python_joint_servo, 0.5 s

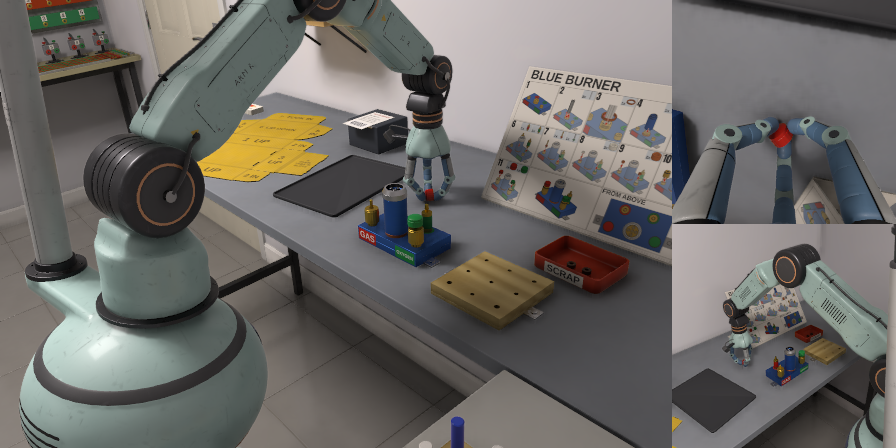R joints 4 44 79 0 50 19, 574 -46 877, -1 0 -100, 92 -40 -1, 15, tips 0 -16 147, 11 7 146, -15 9 146. Torso joints 276. Base. Camera -367 -664 1404, 64 61 -46, 65 -75 -9
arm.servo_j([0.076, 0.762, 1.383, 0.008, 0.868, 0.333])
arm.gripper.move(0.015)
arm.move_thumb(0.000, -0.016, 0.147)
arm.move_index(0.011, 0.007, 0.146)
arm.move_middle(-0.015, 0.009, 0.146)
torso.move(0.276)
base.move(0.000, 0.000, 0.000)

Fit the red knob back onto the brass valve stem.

arm.servo_j([0.079, 0.726, 1.381, 0.016, 0.906, 0.185])
arm.gripper.move(0.000)
arm.move_thumb(0.000, -0.009, 0.144)
arm.move_index(0.006, 0.002, 0.144)
arm.move_middle(-0.009, 0.006, 0.143)
